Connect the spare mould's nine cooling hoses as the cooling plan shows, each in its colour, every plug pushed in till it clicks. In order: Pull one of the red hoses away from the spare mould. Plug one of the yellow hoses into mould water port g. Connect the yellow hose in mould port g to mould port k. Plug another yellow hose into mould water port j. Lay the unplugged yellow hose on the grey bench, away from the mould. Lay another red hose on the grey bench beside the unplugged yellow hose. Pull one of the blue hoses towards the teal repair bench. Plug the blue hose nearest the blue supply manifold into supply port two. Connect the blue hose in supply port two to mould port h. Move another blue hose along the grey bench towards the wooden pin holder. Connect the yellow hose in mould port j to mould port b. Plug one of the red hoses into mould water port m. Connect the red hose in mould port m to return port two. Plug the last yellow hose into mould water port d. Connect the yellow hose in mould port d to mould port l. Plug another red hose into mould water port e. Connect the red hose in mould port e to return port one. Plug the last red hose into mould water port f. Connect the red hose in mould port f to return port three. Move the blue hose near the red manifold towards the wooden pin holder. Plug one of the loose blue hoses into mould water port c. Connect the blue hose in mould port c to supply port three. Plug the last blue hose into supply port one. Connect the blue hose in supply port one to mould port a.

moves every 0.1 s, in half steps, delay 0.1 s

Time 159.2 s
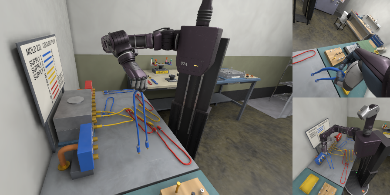C526 R496554374502600503573501432001t515526591i516542592m506538553r491536547l482535543e455520448

hold
hold
hold
hold
R503498501
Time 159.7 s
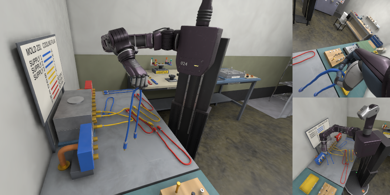C526 R496553374503600502573500432001t515526591i516542592m506538553r491536547l482535543e455520448

hold
hold
hold
hold
hold
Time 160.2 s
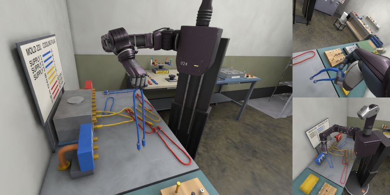C526 R496553374503600502573500432001t515526591i516542592m506538553r491536547l482535543e455520448

hold
hold
hold
hold
hold
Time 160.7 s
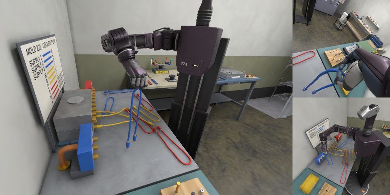C526 R496553374503600502573500432001t515526591i516542592m506538553r491536547l482535543e455520448

hold
hold
hold
hold
hold
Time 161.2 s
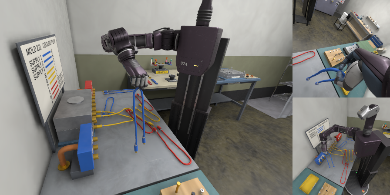C526 R496553374503600503573500432001t515526591i516542592m506538553r491536547l482535543e455520448

hold
hold
hold
hold
hold
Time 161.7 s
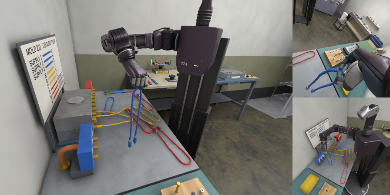C526 R496553374503600502573500432001t515526591i516542592m506538553r491536547l482535543e455520448

hold
hold
hold
hold
hold
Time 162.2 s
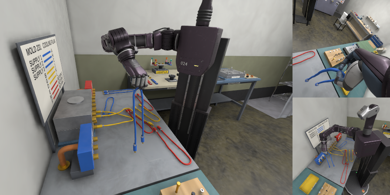C526 R496553374503600503573500432001t515526591i516542592m506538553r491536547l482535543e455520448

hold
hold
hold
hold
hold
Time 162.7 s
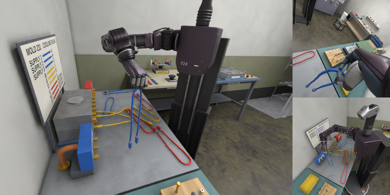C526 R496553374503600502573500432001t515526591i516542592m506538553r491536547l482535543e455520448

hold
hold
hold
hold
hold
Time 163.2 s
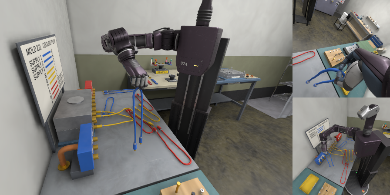C526 R496553374503600503573500432001t515526591i516542592m506538553r491536547l482535543e455520448

hold
hold
hold
hold
hold
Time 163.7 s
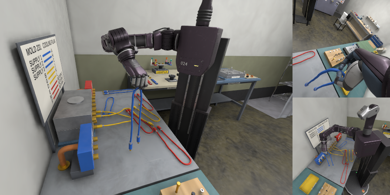C526 R496553374503600502573500432001t515526591i516542592m506538553r491536547l482535543e455520448

hold
hold
hold
hold
hold
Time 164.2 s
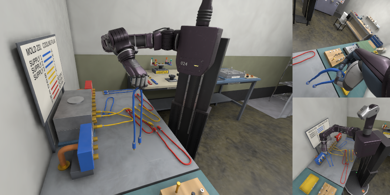C526 R496553374503600503573500432001t515526591i516542592m506538553r491536547l482535543e455520448

hold
hold
hold
hold
hold
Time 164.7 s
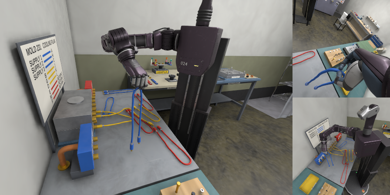C526 R496553374503600502573500432001t515526591i516542592m506538553r491536547l482535543e455520448

hold
hold
hold
hold
hold
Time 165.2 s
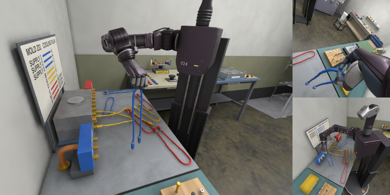C526 R496553374503600503573500432001t515526591i516542592m506538553r491536547l482535543e455520448

hold
hold
hold
hold
hold
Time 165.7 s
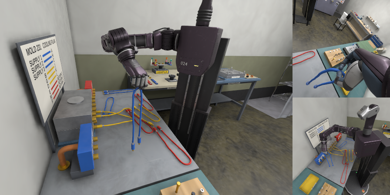C526 R496553374503600502573500432001t515526591i516542592m506538553r491536547l482535543e455520448

hold
hold
hold
hold
hold
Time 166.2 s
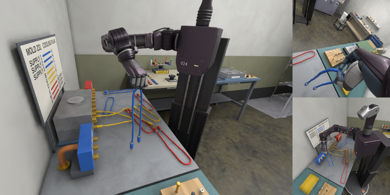C526 R496553374503600503573500432001t515526591i516542592m506538553r491536547l482535543e455520448

hold
hold
hold
hold
hold
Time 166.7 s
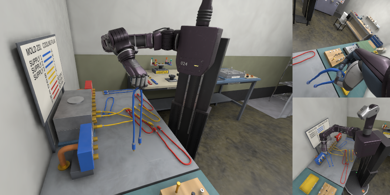C526 R496553374503600502573500432001t515526591i516542592m506538553r491536547l482535543e455520448

R501498502499498503500
R497500503495496504500
R490500508492492508500
R484500513490486508500
R474500520487478510500
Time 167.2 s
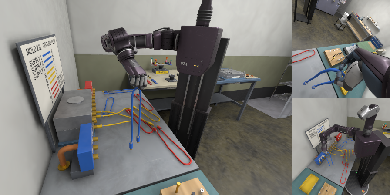C526 R494553375500600500575500434001t515526591i516542592m506538553r491536547l482535543e454520450

R463502526487474510500
R458508530487470510500
R457516533486468508500
R457524531484466509500
R462530529485466506500
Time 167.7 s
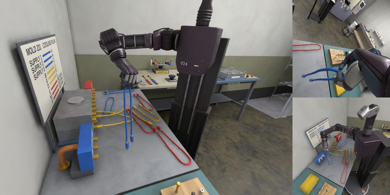C526 R484555381493599486589500455001t515526591i516542592m506538553r491536547l482535543e454521460

R471534523487468505500
R484538518489470505500e502506516
R504544509493474503500
R519546499498480501500
R538552488501488502500
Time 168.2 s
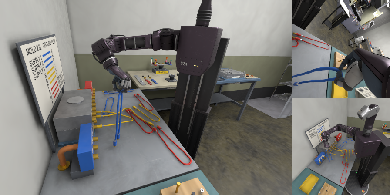C526 R477565386495596473598500481001t515526591i516542592m506538553r491536547l482535543e455523465

R557556481501494502500
R574560474
R582562468
R589564465
R593564463e517542443
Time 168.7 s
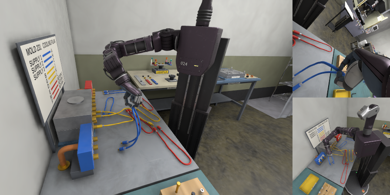C526 R492580381496596473599500487001t515526591i516542592m506538553r491536547l482535543e457532456

R594568465e523544441
R590572467e530550442
R584576467e536554446
R582582468
R579584471
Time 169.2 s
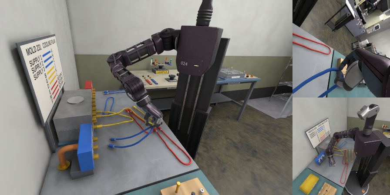C526 R516599371496596473599500487001t515526591i516542592m506538553r491536547l482535543e464545440

R574586474
R565586475
R558584478498500501500
R551576481
R543568484
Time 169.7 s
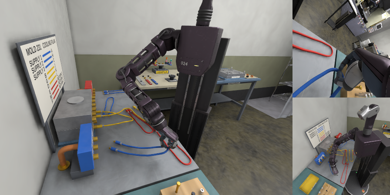C526 R534622364497596473599500487001t515526591i516542592m506538553r491536547l482535543e478560429

R534560488
R528552490
R520540492
R515530494
R512522497
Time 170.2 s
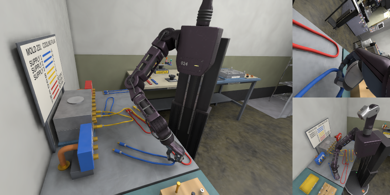C526 R542637361496596473599500487001t515526591i516542592m506538553r491536547l482535543e489567424

R508514499
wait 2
R502500499
hold
Rt501512495
Rt500508497i501495495m500500502r500500501l500500501
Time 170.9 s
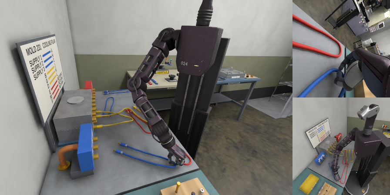C526 R544640360496596473599500487001t515526591i516542592m506538553r491536547l482535543e492569424

Rt500500499i499507498m500499506r501498503l501498504
Rt499494500i498515499r500498507l501497505
Rt499492501i498516499l501498505
Ri498511501r500500504
R503496501t500497500m499500504r500500502l500500502
R503488503i500500501
